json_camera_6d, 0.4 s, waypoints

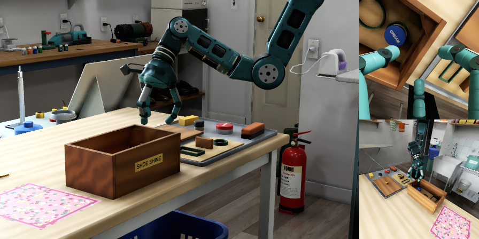R -71 -8 1632, -12 95 29, 56 -18 81, 63, tips 0 -41 152, 34 20 152, -35 20 152. Base. Camera 512, 1 -97 -23
{"arm": {"position": [-0.071, -0.008, 1.632], "rotation": [-0.823, -0.262, 0.505, 0.555, -0.180, 0.812], "gripper": 0.063, "thumb": [0.000, -0.041, 0.152], "index": [0.034, 0.020, 0.152], "middle": [-0.035, 0.020, 0.152]}, "base": [0.000, 0.000, 0.000]}

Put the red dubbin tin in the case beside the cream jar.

{"arm": {"position": [0.009, -0.037, 1.759], "rotation": [-0.715, -0.245, 0.654, 0.694, -0.143, 0.705], "gripper": 0.072, "thumb": [0.000, -0.044, 0.152], "index": [0.038, 0.022, 0.152], "middle": [-0.038, 0.022, 0.152]}, "base": [0.000, 0.000, 0.000]}
